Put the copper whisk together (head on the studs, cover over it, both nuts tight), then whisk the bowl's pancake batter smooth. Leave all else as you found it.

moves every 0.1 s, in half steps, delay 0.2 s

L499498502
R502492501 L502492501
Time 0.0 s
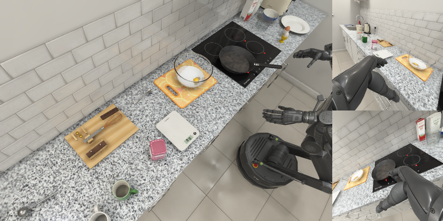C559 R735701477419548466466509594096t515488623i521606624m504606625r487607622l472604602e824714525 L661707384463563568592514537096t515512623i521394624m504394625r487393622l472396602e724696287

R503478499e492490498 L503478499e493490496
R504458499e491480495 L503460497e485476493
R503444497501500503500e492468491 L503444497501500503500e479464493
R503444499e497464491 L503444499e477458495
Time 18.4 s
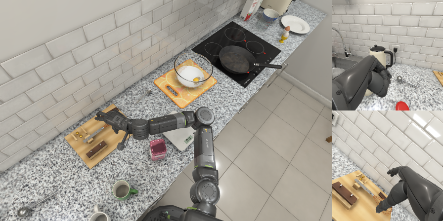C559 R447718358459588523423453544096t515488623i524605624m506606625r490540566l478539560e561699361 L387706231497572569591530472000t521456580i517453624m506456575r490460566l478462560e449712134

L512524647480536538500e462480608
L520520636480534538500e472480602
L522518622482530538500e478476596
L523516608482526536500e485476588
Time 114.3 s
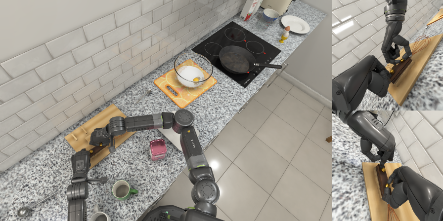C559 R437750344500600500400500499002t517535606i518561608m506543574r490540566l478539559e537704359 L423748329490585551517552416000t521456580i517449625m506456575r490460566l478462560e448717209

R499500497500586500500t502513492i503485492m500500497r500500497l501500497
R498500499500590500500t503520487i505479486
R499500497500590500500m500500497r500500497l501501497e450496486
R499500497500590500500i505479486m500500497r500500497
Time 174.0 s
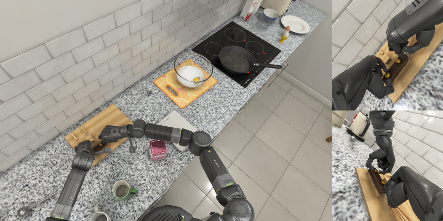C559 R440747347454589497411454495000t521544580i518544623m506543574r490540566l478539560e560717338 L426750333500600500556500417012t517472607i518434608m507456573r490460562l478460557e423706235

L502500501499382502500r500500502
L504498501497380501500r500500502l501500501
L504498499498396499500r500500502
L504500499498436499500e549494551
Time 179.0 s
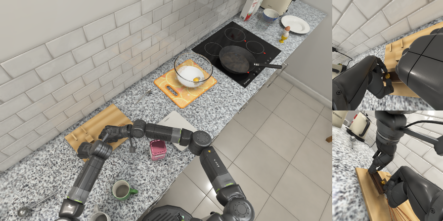C559 R441747347454589497411454495000t521544580i518544623m506543574r490540566l478539560e560717338 L426750333500600501599500485011t517471606i517435608m507456574r490460566l479461560e434705251

hold
hold
L502500501498500499500
L502500501
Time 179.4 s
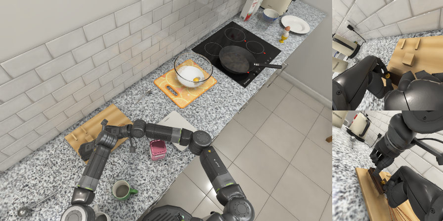C559 R441747347454589497411454495000t521544580i518544623m506543574r490540566l478539560e560717338 L427750333500600501600500509011t517471606i517435608m507456574r490460566l479461560e439705257

hold
Lt500497500i500503500
L499500502500506500500t501495500i501505500
L499500502500510500500
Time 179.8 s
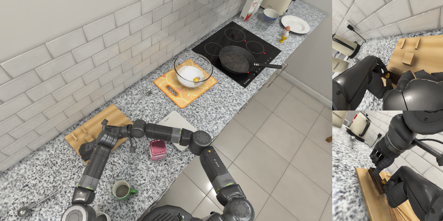C559 R441747347454589497411454495000t521544580i518544623m506543574r490540566l478539560e560717338 L427750333500600500600500509010t517471606i518435608m507456574r490460566l479461560e440705257

L499500502500512500500i500505500
L500500500500518500500i500505500
L500500500500550500500t500503500i500501500e462496461
L500500500500586500500t500497498i501504497m500500499r500499499l500500499
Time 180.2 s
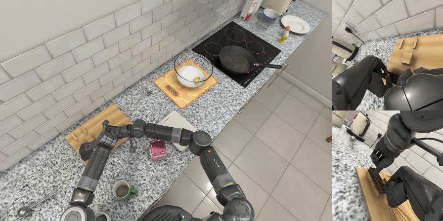C559 R441747347454589497411454495000t521544580i518544623m506543574r490540566l478539560e560717338 L427750333500600500600500501004t518467607i518440608m507456574r490460566l479461560e438705256

L500500500500608500500t501492495i502509494m500500497r500500497l500500497
L500500500500614500500l501500497e439504416
L500500500501616498500t501491495i502510494m500500497r500500497
L499500502501614498500t500489494i502512493m500500497r500500497l501499497
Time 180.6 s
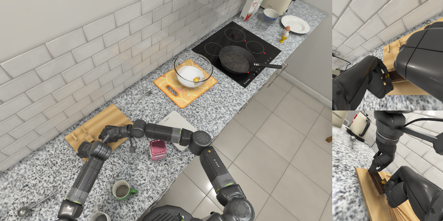C559 R441747347454589497411454495000t521544580i518544623m506543574r490540566l478539560e560717338 L426750333500600500581500442004t519467606i518441607m507456571r490460564l479461557e427705242

L499500502500608500500m500500497r500500497e474504450
L499500502502600501500m500500497r500500497l500500498
L499500502500596500500m500500497r500499497l500500498
L499500502501594498500
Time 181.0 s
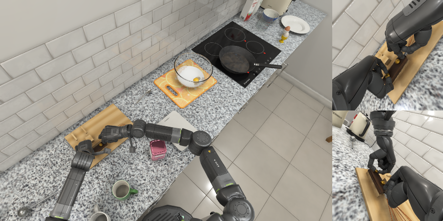C559 R441747347454589497411454495000t521544580i518544623m506543574r490540566l478539560e560717338 L426750333499600500521500402004t519467606i518440608m507456567r490460560l479460554e421706232

L499500502501594498500m500500497r500499498l500499498
L499500502501596498500
L499498502500596500500
L501498503500568500500m500499499r499499499l500499499
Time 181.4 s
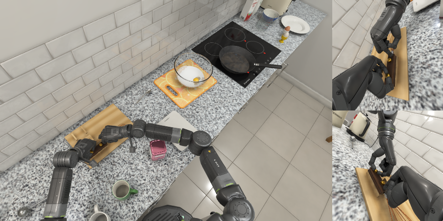C559 R441747347454589497411454495000t521544580i518544623m506543574r490540566l478539560e560717338 L426750334500600500460500408004t520467606i518440608m507456564r490459557l479459552e424710237

hold
hold
Lr500499499
hold
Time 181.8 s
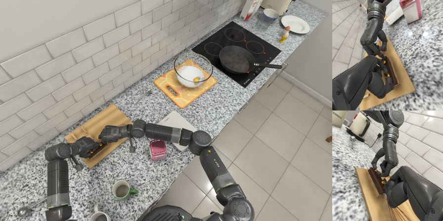C559 R440747347454589497411454495000t521544580i518544623m506543574r490540566l478539560e560717338 L426750334500600501435500424004t520467606i518441608m507455563r490458556l478458551e429709244

hold
L500498500500502500500
hold
L502498501
hold
Lt498487493i503515492r500499500
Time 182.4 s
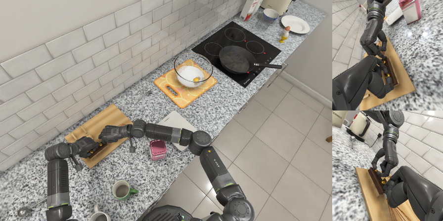C559 R440747347454589497411454495000t521544580i518544623m506543574r490540566l478539560e560717338 L426750334500600500434500425004t520467606i518441608m507455563r490458556l478458551e429709244

hold
hold
L499498502500496500500t499492496i501508495
L499500502500488500500t501499499i499501499
L497500501500458500500t502501500i500499500e473498464
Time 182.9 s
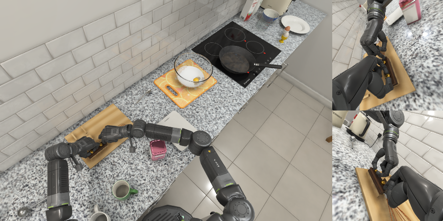C559 R441747347454589497411454495000t521544580i518544623m506543574r490540566l478539560e560717338 L427750334500600501435500424004t518467607i519441608m507455563r490457556l478458551e429709244

L498500499498428499500t502502500i500498500
L499498497500410500500t501503500i500497500
L501498496500406500500t500503500i499497500
L503498497501404498500i499497500
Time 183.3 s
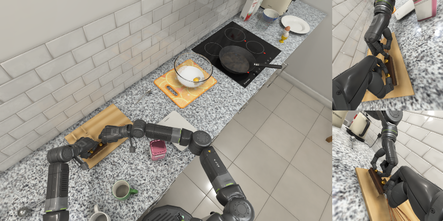C559 R440747347454589497411454495000t521544580i518544623m506543574r490540566l478539560e560717338 L426750334500600500462499408006t520468606i518439608m507455563r490457556l478458551e423709236

L504500499501404498500t499501500i500497500m500501505r500502503l500501503
L502498501500402500500m500502507r500501504
L502498501500396500500t499500500m500501507r500502506l501502506
L502496501500388500500t499500500m499500506r500501503
